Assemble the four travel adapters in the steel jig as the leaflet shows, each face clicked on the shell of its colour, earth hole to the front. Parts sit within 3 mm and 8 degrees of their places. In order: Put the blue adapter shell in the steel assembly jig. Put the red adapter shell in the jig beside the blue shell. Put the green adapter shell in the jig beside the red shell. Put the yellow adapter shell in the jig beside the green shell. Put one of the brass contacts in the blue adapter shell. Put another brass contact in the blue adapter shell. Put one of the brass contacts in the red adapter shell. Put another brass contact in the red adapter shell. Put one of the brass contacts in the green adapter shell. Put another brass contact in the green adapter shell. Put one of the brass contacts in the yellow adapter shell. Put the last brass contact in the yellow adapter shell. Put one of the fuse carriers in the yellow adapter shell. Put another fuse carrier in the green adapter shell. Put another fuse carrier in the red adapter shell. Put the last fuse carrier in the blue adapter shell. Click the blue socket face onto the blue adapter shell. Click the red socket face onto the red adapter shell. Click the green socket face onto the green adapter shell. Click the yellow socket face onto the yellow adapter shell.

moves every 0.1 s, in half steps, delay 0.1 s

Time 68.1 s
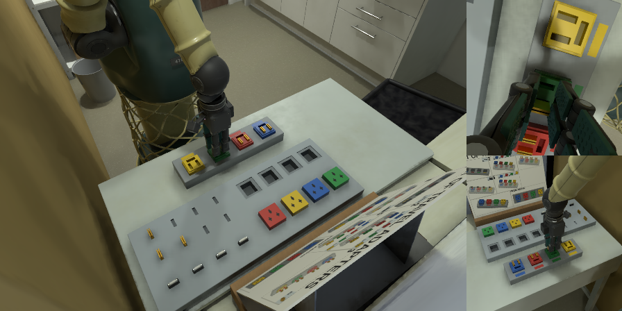C550 R485649384500600500450500586021e433493429

R500510500
R500510500
R500510500
R500512500
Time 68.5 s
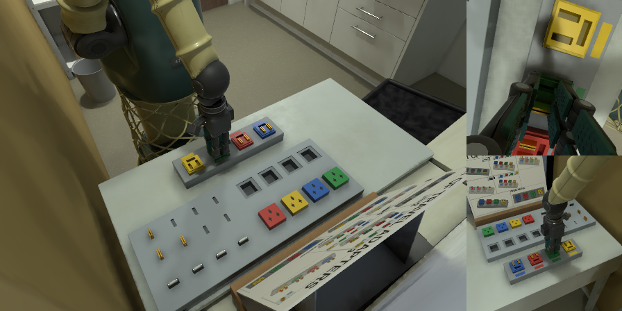C550 R485651384500600500450500586021e434494428

R500510500
hold
hold
R502502501500500500515
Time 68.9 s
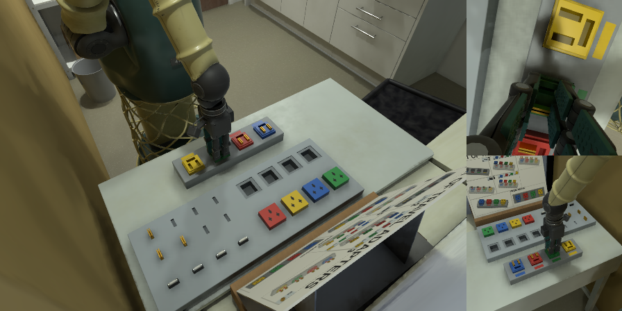C550 R485653384500600500450500586021e435495427

R502502501500500500513
R500502500
hold
hold
hold
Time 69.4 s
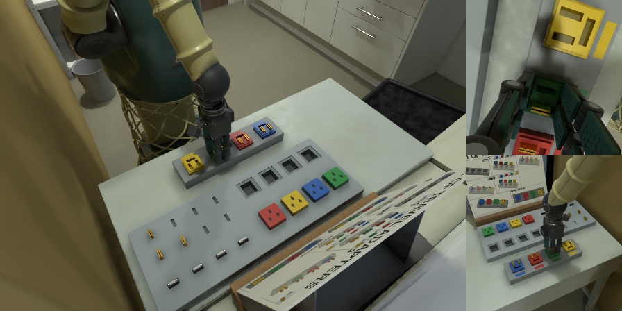C550 R486653384500600500450500586034e435495426

R499486502
R498472496
R490472470
R480484440
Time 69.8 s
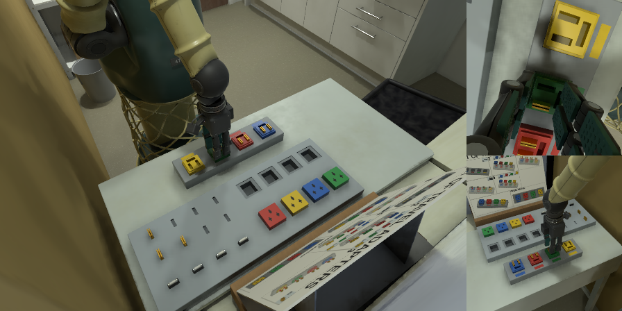C550 R485649383500600500450500586034e433494428

R473496415
R467498403e470514440
R466498401e468516436
R465498399
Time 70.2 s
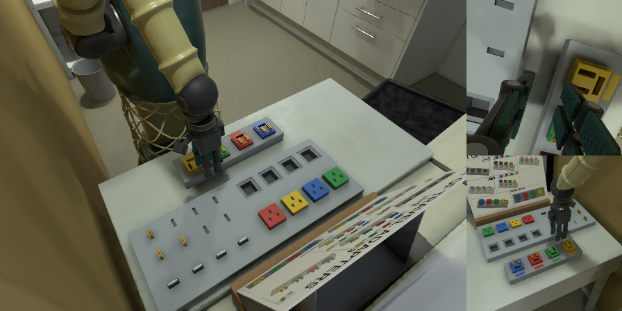C550 R479648365500600500450500586034e427495419

R466500401
R468500402
R466500401
R465500399e472526444
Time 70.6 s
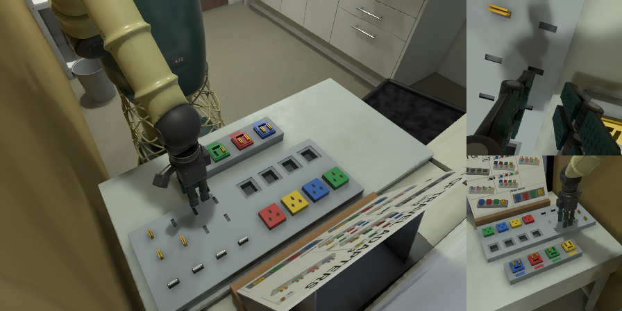C550 R471648343500600500450500586034e421500406

R466502401e472530444
R470506406
R476514425
R482518450
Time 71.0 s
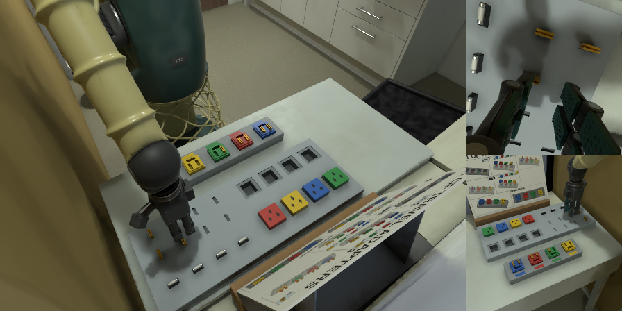C550 R464649322500600501450499586034e415506393

R491512476
hold
hold
hold
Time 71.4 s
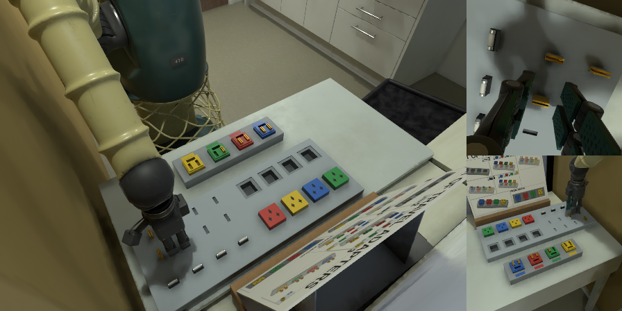C550 R462651317500600500450500586034e414510389

hold
hold
R502514501
R502528501
R500528500
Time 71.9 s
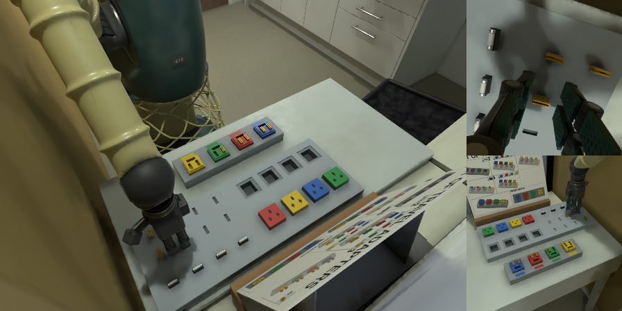C550 R462652318500600500450500586034e415510389

R500514500
hold
hold
R501500498500500500466
